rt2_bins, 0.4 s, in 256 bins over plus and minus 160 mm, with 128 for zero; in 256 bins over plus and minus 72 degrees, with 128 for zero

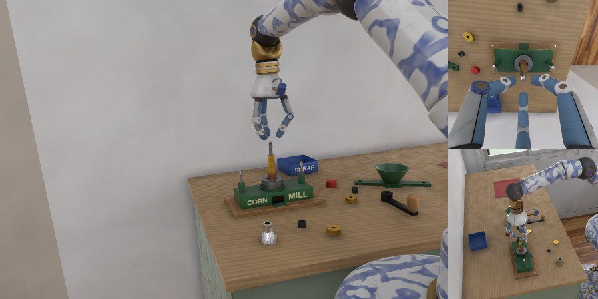R 622 90 195, 0 0 -100, 47 88 0, 30, tips 0 -23 146, 20 11 147, -20 11 147. Base. Camera -213 364 369, 96 -17 -23, -19 -98 -8

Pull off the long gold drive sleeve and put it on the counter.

0 128 129 85 128 128 128 201 128 128 128 128 128 128 128 128 128 128 128 128
